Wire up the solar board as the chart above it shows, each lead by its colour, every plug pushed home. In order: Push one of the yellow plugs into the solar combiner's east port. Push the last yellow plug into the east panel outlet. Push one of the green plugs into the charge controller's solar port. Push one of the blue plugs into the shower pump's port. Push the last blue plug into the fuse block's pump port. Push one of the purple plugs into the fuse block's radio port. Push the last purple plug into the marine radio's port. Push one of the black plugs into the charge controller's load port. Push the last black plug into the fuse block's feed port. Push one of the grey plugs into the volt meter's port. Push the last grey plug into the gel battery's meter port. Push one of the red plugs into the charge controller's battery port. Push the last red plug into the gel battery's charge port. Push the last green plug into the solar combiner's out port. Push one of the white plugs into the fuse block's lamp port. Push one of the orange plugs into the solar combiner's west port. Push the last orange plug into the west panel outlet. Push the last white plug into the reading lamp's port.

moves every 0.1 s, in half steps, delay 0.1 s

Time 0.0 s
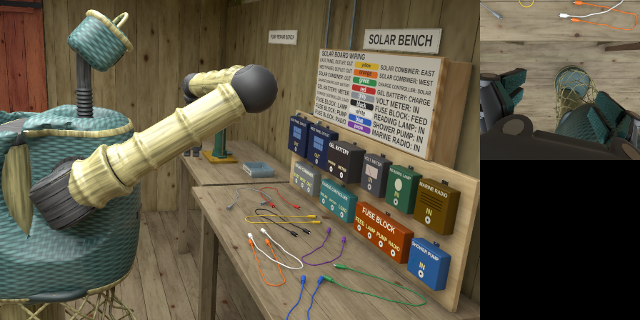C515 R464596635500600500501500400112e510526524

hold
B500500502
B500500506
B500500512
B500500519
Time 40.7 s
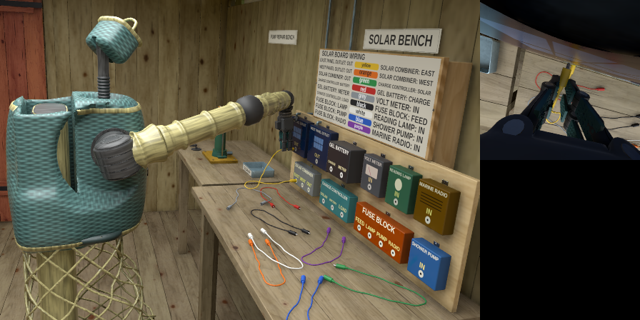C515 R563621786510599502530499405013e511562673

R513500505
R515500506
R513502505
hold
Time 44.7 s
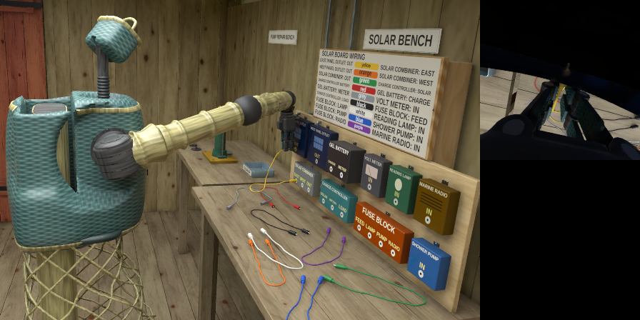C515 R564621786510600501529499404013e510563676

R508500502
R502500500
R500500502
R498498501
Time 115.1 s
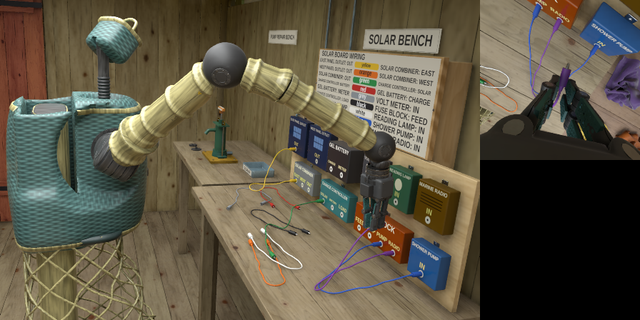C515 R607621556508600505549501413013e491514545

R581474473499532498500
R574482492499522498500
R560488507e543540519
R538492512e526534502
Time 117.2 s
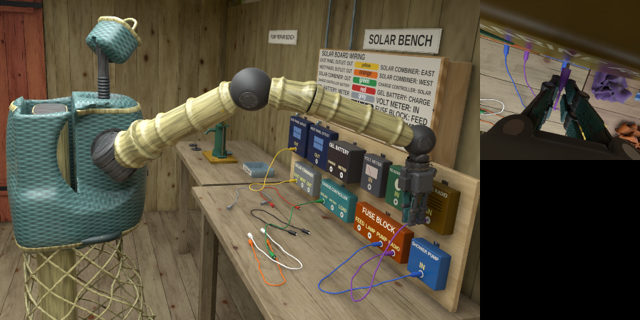C515 R632616555509600503529500404013e509530556

R513496507e510518494
R515498506e511518497
R511498505e507510498
hold
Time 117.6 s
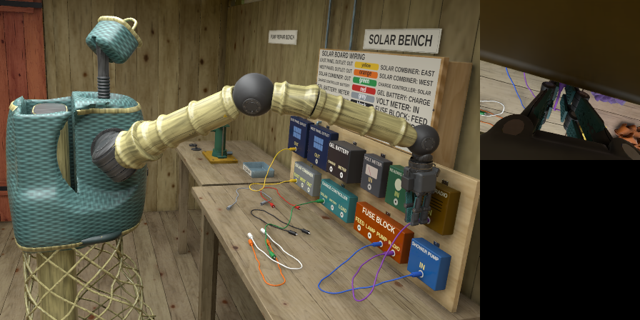C515 R634616556509600503529500404013e511533556

hold
hold
R508498502
R511498505
hold
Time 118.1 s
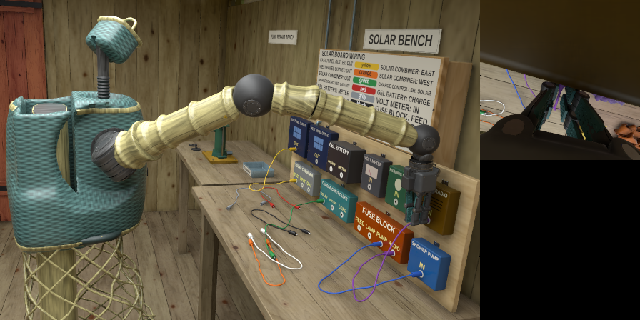C515 R634616556508600503530500404013e512534556

hold
R506498501
R502498500
R498498500
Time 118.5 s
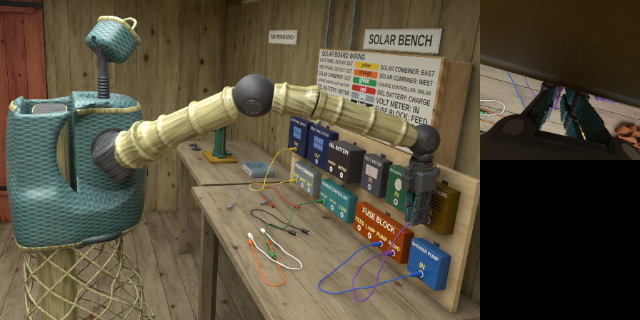C515 R634616556508600502529500404013e511533556

R498498501
R498498501
R498498500
hold
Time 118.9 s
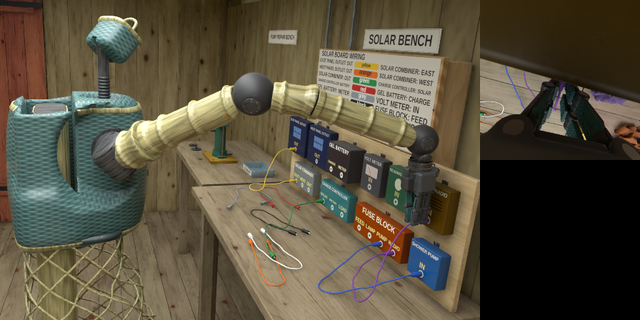C515 R634616556510600503529500404013e511533555

hold
R496498499500500500540
hold
hold
hold
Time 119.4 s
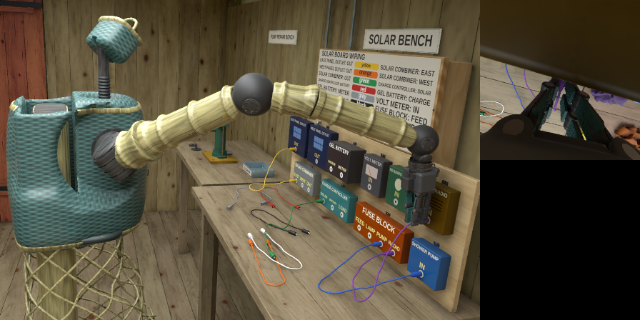C515 R634616556510599503530500405014e510533554

hold
hold
R500498506
hold
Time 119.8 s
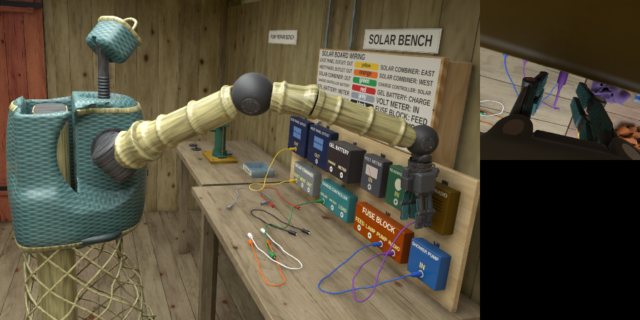C515 R634616555510600503529500404053e510533554

R482494498
R450488485
R427484479500492500500
R421488478500478500500
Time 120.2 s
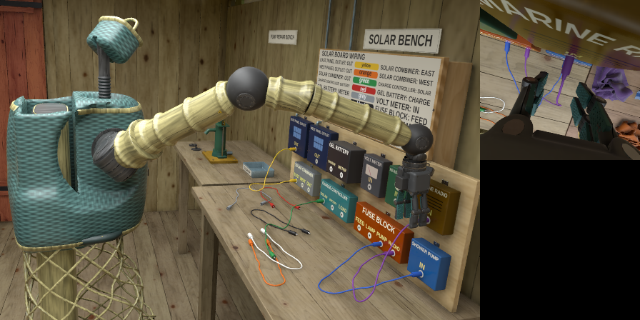C515 R627615554510599503530500405053e506529551

R419498477500460500500
R416508475500440500500
R408512473500428502500
R402518471500422502500
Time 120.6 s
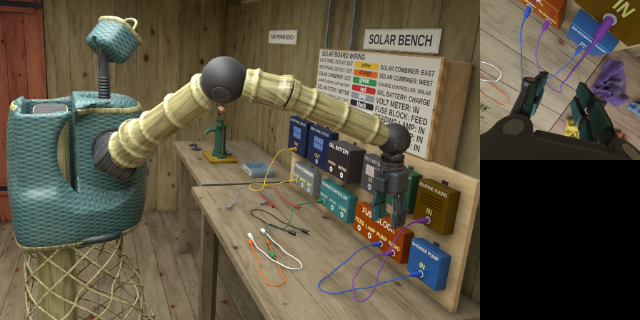C515 R609615548509599506562499422053e491522534

R401526475500420502500e429524412
R401532477500418502500
R411530486500426502500
R429526496500442502500
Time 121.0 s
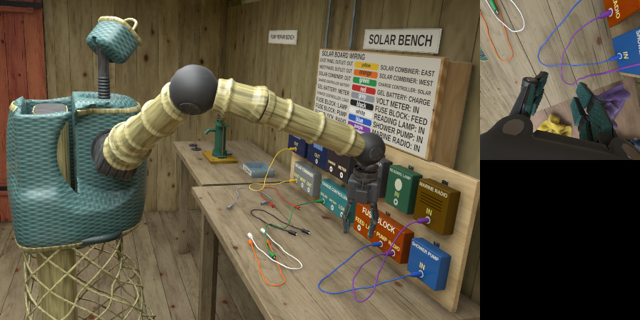C515 R587621543504599510596499471053e474527514

R443524506500452502500
R443524512500450502500e478472505
R433528530498438501500e488420548
R426528556498428501500e495418561
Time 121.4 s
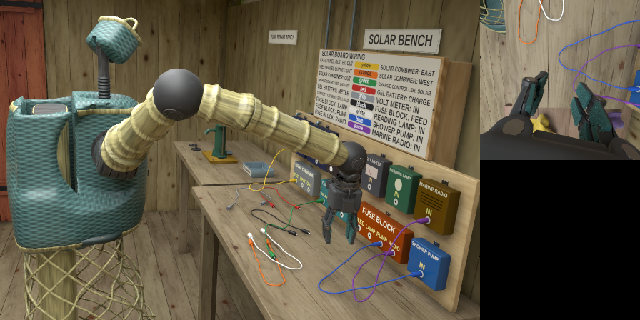C515 R572629545498599510598500518053e465523511

R430528579498422501500e503460536
R441524594500420500500e511504505
R456524600500420500500e523530489
R470524594500426500500e532540487
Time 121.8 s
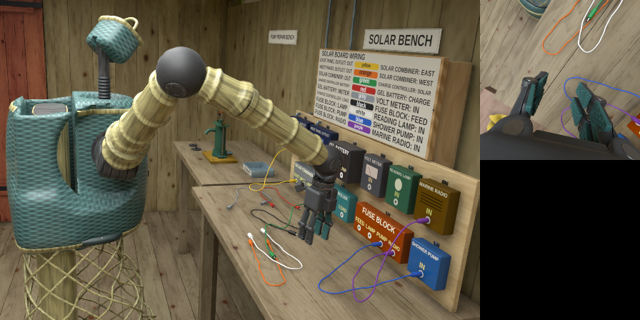C515 R559635563493600506570500571053e467518517

R486516554502456500500
R497510512502486500500
R503506488
hold
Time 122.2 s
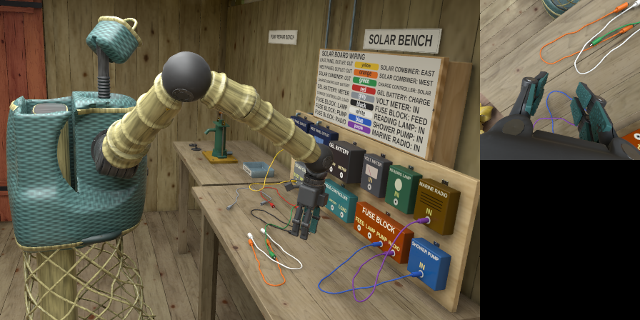C515 R557637571492600505554501584053e470521516

hold
hold
R496494509
R497494512
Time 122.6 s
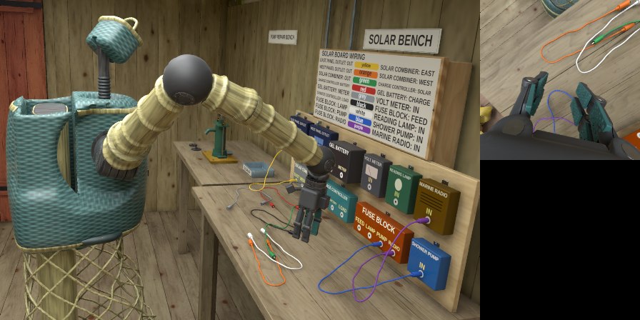C515 R557637570492599505554500584053e470521516

R498496510
hold
hold
hold
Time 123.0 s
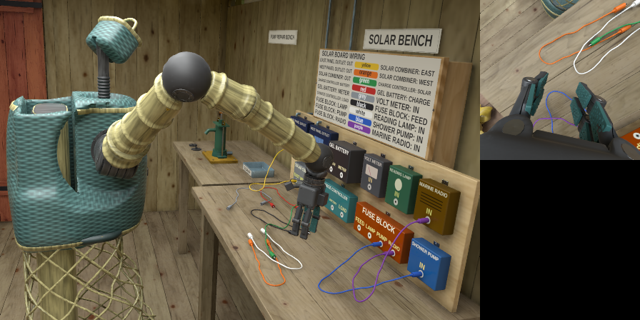C515 R557636572492600505554500584053e470521516

hold
R492506548500466500500
R483514593500432500500
R485518610498420500500
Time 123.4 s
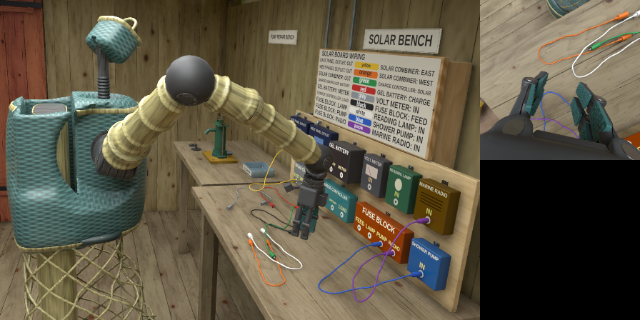C515 R556638577491599504539500592053e472522516

R490516607498420500500
R494514604500420500500
R499514601502420500500
R507514603502418500500
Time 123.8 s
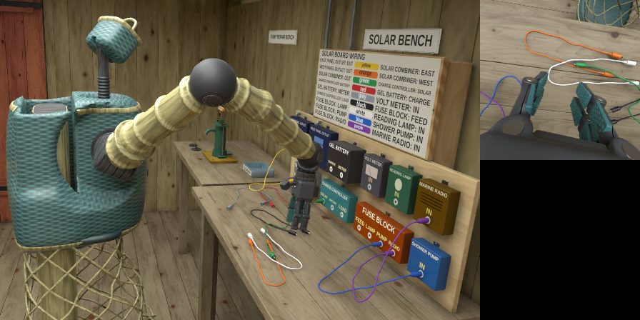C515 R554642603490599496471501596053e488525529

R512512606502420500500
R516508609502418500500
R517506605502418499500
R522506602502420499500
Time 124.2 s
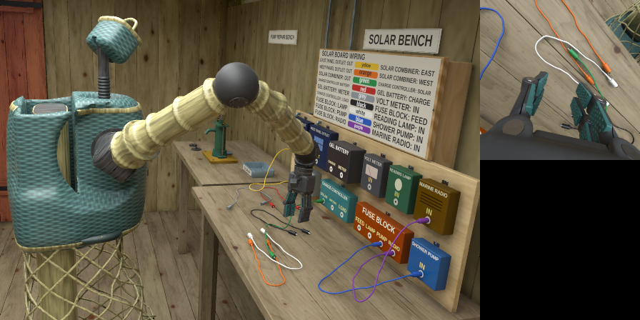C515 R557644624493599491425500567053e499526542

R524508603502420500500
R525510603502420500500
R525512603502420499500
R524516601500420498500e542520579
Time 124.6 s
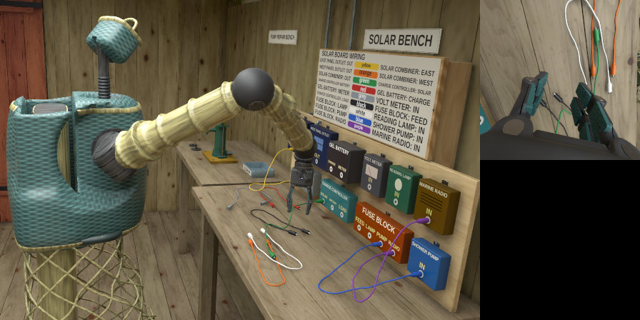C515 R563646646498599490401499511053e510530558

R523524599500420498500e540526578
R522534592502424500500e539536568
R520544577502430500500
R514548551502446499500
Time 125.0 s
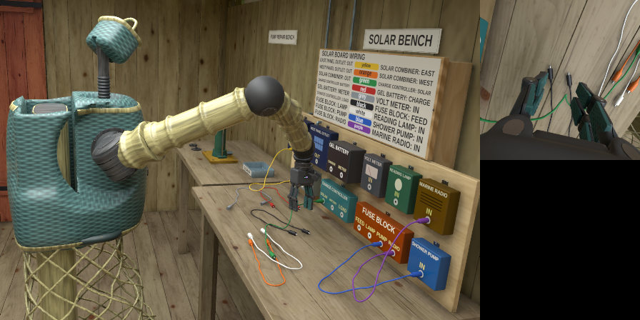C515 R568653667503599490411499454053e519536575

R506544526502464499500
R501524511500480498500
hold
hold
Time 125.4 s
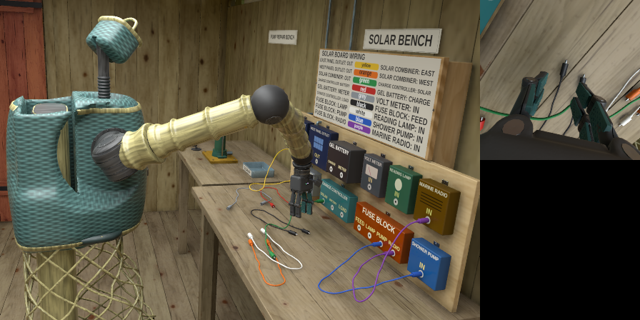C515 R569660672506599492425499434053e524542581

hold
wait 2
R500502498
R501502494
R501502494
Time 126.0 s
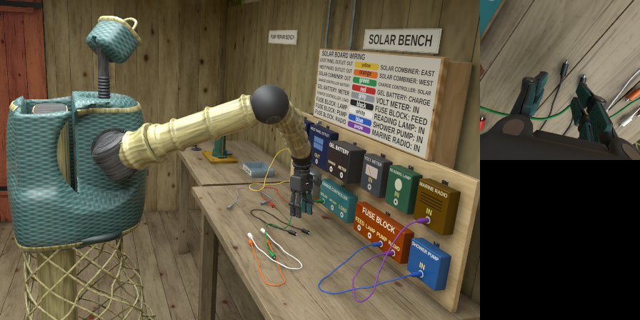C515 R569660672506599492424500434053e524542581

hold
R498500500
hold
hold
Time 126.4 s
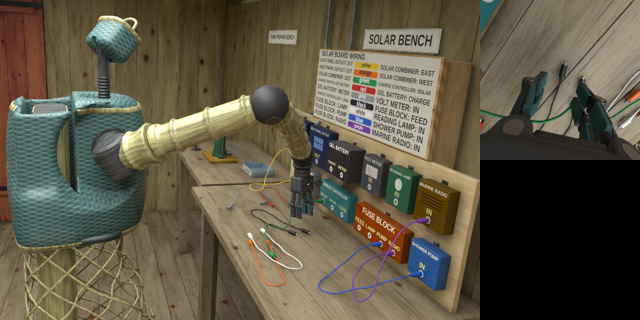C515 R569661671506599492424500435053e524543580

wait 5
R500500502
hold
hold
hold
R506516491503498503469
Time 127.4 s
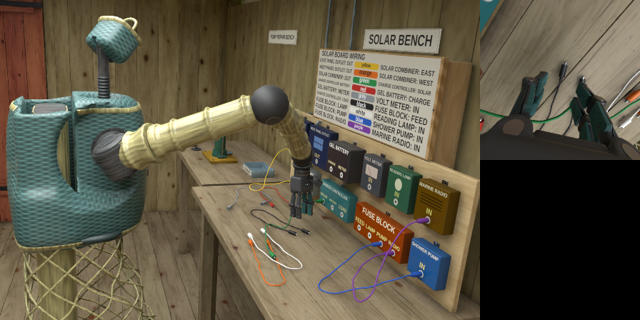C515 R569661671506599492424500435053e524543580

R510534486505498503500
R507548489505498505500
R500554502505496505500
R494546509
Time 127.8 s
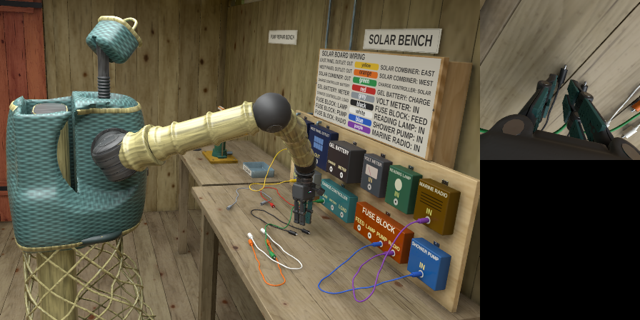C515 R571670669502600496426499433022e526550578

R491532510
R492518506
R496510501
R500504500
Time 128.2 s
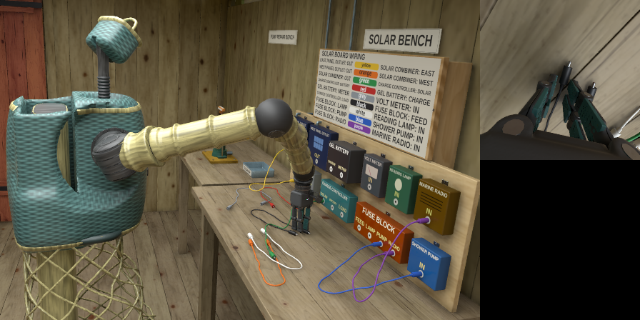C515 R569675671502600496426499433022e527552580

R500502500
hold
hold
R500502502
R500504502
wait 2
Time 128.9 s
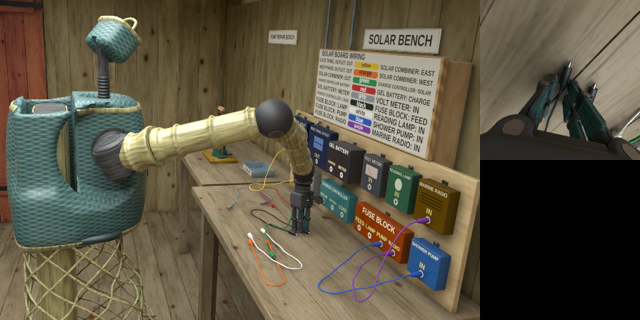C515 R569676671502600497426499433022e528553580

R500504500500500500490
R500504500500500500490
R500504500500500500490
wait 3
R500504502498500500480
hold
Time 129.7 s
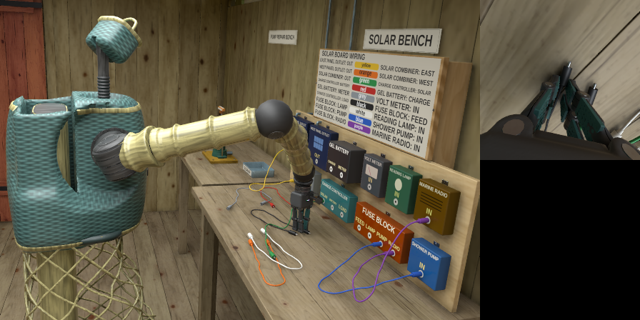C515 R569676671502600497426499432014e528553580

hold
hold
R498492500500500498500
R500472500500498498500
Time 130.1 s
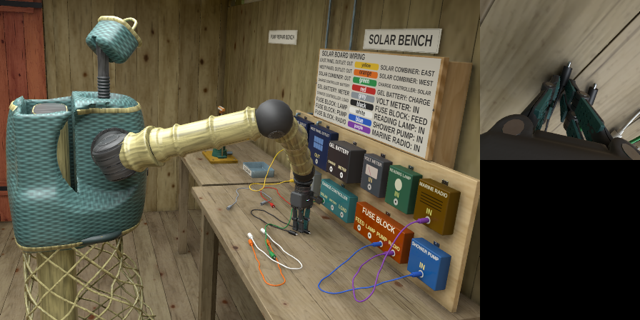C515 R570676671502600496426499432013e528553580

R502454500505486495500
R502452499514470487500
R505456495521458483500
R508454492525450482500
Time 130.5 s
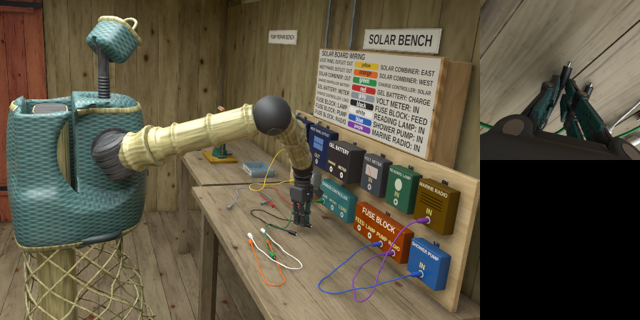C515 R570667671509599505438509422013e524549569

R515454489529446485500
R521462483532446487500
R526476478531448491500
R531492475531450493500
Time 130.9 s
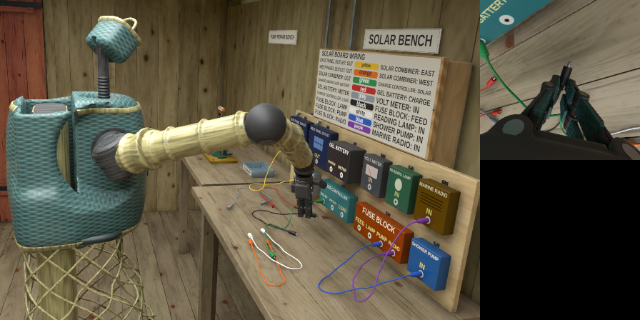C515 R574658668513594531476533409013e519558547

R533502475532452496500
R536506478531454500500
R539506485529456501500
R538508495524462502500
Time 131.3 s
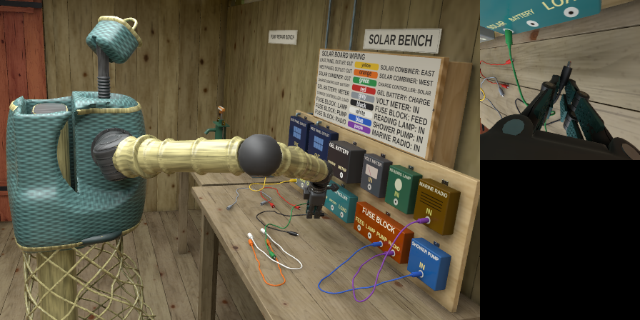C515 R580658663501585552506552415013e517573537

R537510501520470503500
R537508507512482501500
R537508509
R522506510
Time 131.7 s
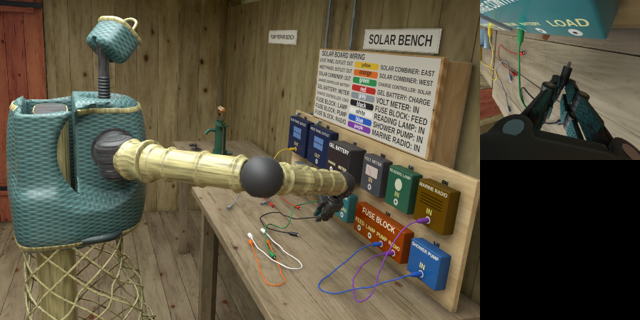C515 R590660663486577563523564427013e520586540

R504500507500500500500
hold
hold
R500500500
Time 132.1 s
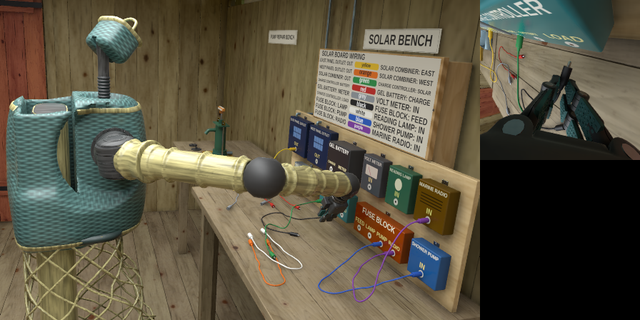C515 R592660663486577563523564427013e521587541

hold
hold
hold
R508496508
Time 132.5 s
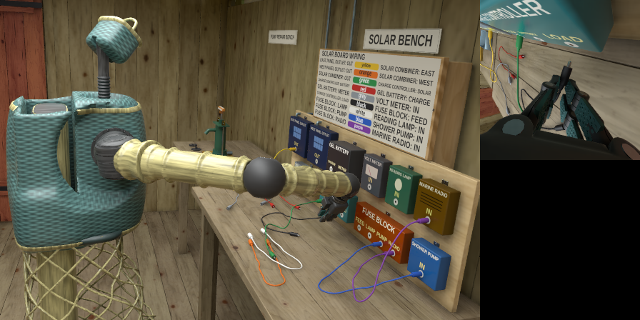C515 R592661664486577563523564427013e521587541

R519492513
R519494513
R515498508
R511500505
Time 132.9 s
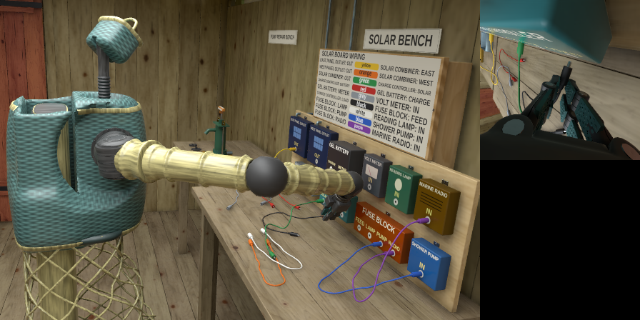C515 R596660666486577563523564427013e523587545

R512500503
R511498505
R511498505
R515498506
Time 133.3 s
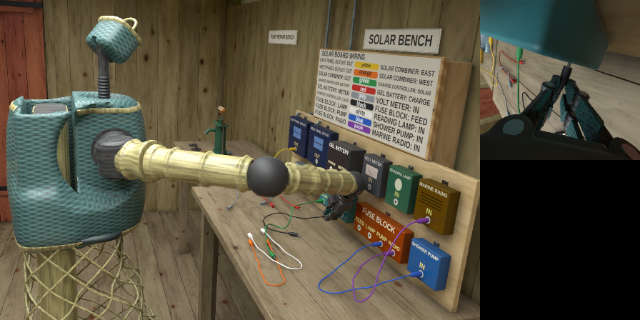C515 R598660666486577563523564427013e524587546

R519498505
hold
hold
hold
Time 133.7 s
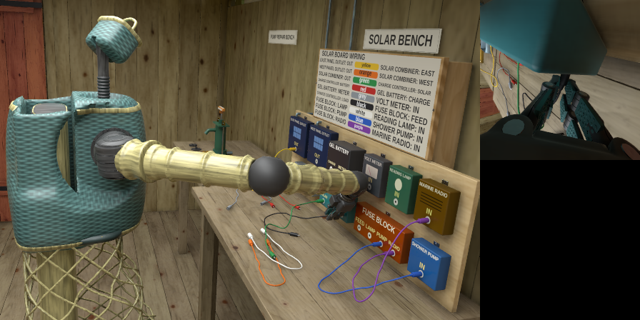C515 R600660667485577563523564427013e525588549

R510500502
R512498503
R513500505e501510502
Re499518498
R508498502
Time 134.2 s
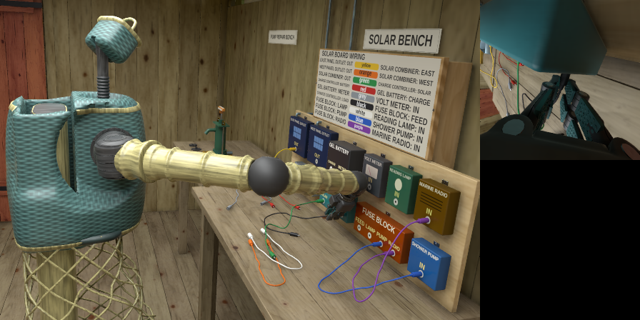C515 R600660667486577562523564427013e525589548

R504498501
R500498500
R498498500
hold
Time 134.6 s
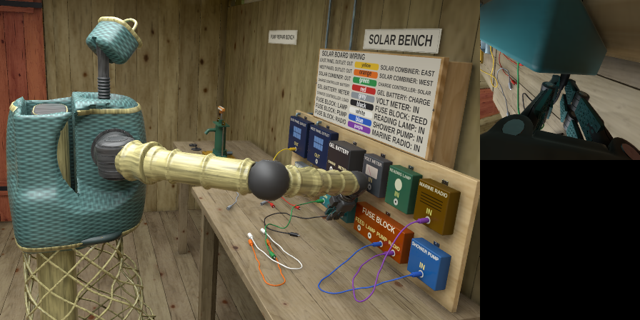C515 R600660667486577563523564427013e525590548

R498498500
hold
R499498498
R499498498500502500540
R499498498500502500540
R499498498500500500540
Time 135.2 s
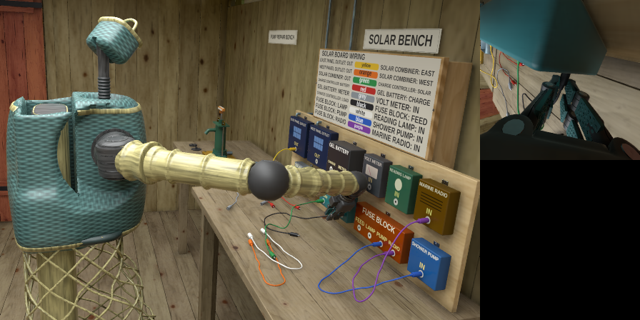C515 R600660667486576563523564427014e524590547

hold
R499500506
hold
R494498500
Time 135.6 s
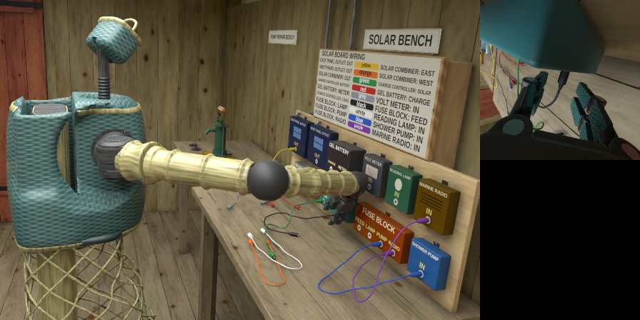C515 R600660667486576563523564427053e524590547

R470492486
R445486474498502500500
R436484467493508496500
R439484472487514495500
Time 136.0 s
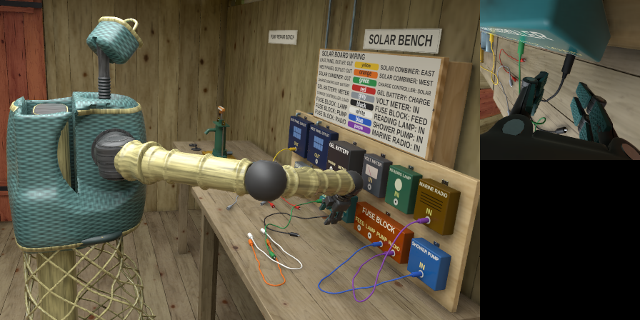C515 R593658664487577563522564426054e521588541

R446490478483518496500
R453494482478522497500
R455494482474524498500
R454494484474524498500
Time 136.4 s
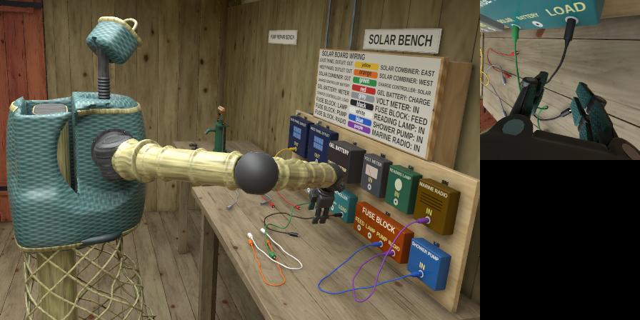C515 R581656658498585553514553416054e515580532

R453496488476524498500
R452500492475524500500
R453504498475524500500
R453508507473524501500
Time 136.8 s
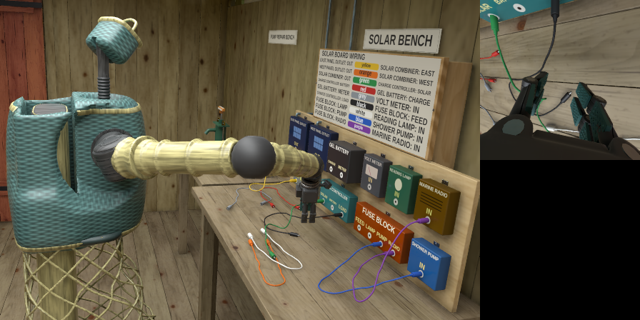C515 R570656655509594534496534406054e513567533

R453514513472524503500
R459518516474524504500
R463524515476524504500
R466530514476524506500
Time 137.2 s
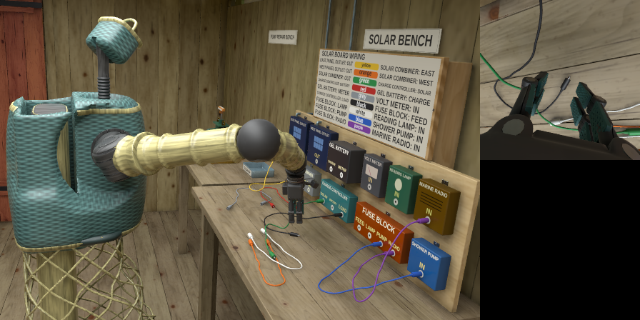C515 R561658657512598515479518404054e516560541

R475536510478522507500
R486536507482516506500
R493524502491508502500
hold
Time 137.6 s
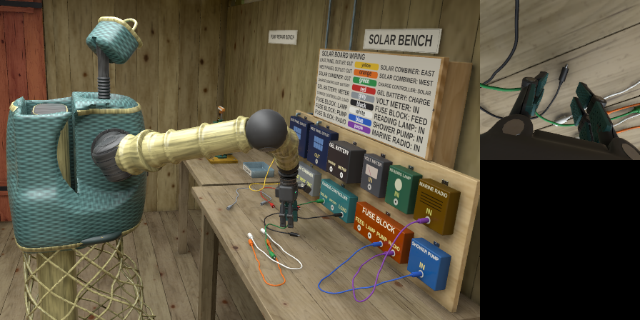C515 R556667659509600497463500407054e522557556

R498498500500500500500
hold
hold
hold
